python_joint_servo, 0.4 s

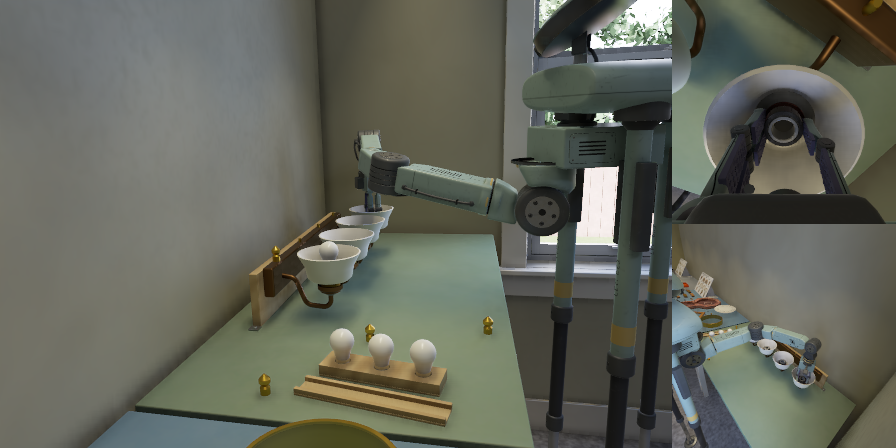R joints 19 101 84 71 81 99 73, 568 -506 119, 0 0 -100, 26 -96 0, 46. Torso joints 611. Base. Camera 678 1121 454, 0 -98 -21, -100 1 -5
arm.servo_j([0.338, 1.769, 1.472, 1.247, 1.411, 1.726, 1.266])
arm.gripper.move(0.046)
torso.move(0.611)
base.move(0.000, 0.000, 0.000)

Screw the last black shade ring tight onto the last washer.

arm.servo_j([0.337, 1.767, 1.471, 1.248, 1.413, 1.726, 1.301])
arm.gripper.move(0.056)
